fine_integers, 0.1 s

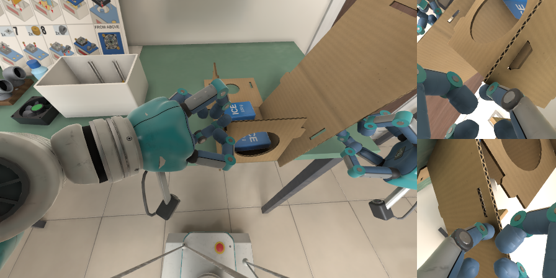R 315 -219 114, 65 76 -7, -9 17 98, 4, tips 0 1 122, 19 0 91, 0 19 91, -19 0 91. L 306 -23 149, 54 -79 -30, -4 33 -94, 5, tips 0 -1 122, 19 0 91, 0 -19 91, -19 0 91. Base. Head 0 54. Camera 147 0 323, 58 0 -81, 0 -100 0
31481,-21853,11412,5121,18803,16386,439,0,133,12227,1915,0,9103,0,1912,9120,-1921,0,9117,30554,-2277,14941,-4969,21744,-15304,539,0,-62,12206,1920,0,9109,0,-1941,9065,-1928,0,9062,0,0,0,12,9488

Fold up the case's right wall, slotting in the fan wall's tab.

31506,-19807,12155,4177,19776,16307,385,0,133,12327,1978,0,9087,0,1899,9116,-1932,0,9110,30568,-2350,13791,-5000,21965,-15165,3442,0,2830,13155,1849,0,9191,0,-1959,9140,-1909,0,9099,6,0,0,26,9488
